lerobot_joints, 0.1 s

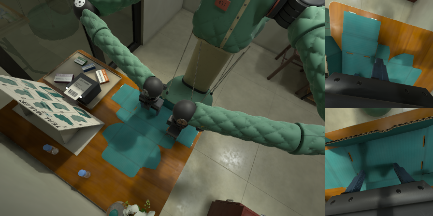R joints 65 42 -87 118 66 -86 75, 623 -106 786, 1 0 -100, -1 100 0, 80. L joints 84 36 -100 111 77 -79 -12, 693 63 854, 4 0 -100, 100 0 4, 0. Torso joints 674. Base. Camera 966 65 1565, -44 -14 -89, -51 85 12
{"right_j1.pos": 65.3, "right_j2.pos": 42.3, "right_j3.pos": -87.2, "right_j4.pos": 117.8, "right_j5.pos": 66.3, "right_j6.pos": -86.1, "right_j7.pos": 75.5, "right_grip.pos": 73, "left_j1.pos": 83.9, "left_j2.pos": 35.9, "left_j3.pos": -100.1, "left_j4.pos": 111.3, "left_j5.pos": 77.2, "left_j6.pos": -78.7, "left_j7.pos": -12.5, "left_grip.pos": 0, "t1.pos": 674.4, "forward.pos": 0.0, "left.pos": 0.0, "turn_left.pos": 0.0}

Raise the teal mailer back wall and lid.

{"right_j1.pos": 64.4, "right_j2.pos": 45.2, "right_j3.pos": -89.0, "right_j4.pos": 123.9, "right_j5.pos": 55.1, "right_j6.pos": -84.2, "right_j7.pos": 80.0, "right_grip.pos": 73, "left_j1.pos": 83.3, "left_j2.pos": 32.6, "left_j3.pos": -98.8, "left_j4.pos": 102.5, "left_j5.pos": 80.9, "left_j6.pos": -79.0, "left_j7.pos": -18.1, "left_grip.pos": 0, "t1.pos": 674.4, "forward.pos": 0.0, "left.pos": 0.1, "turn_left.pos": 0.0}
